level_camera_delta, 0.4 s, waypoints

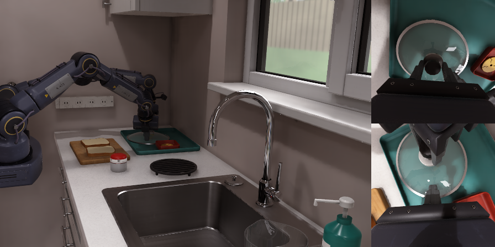R -165 490 1828, 0 86 50, 100 0 -1, 0. L -166 464 1915, 0 100 0, 54 0 -84, 46. Base. Camera 521, 1 22 97, 100 -3 0

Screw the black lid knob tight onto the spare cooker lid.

R500504500499500500500 L500499500500462500500 B500500500
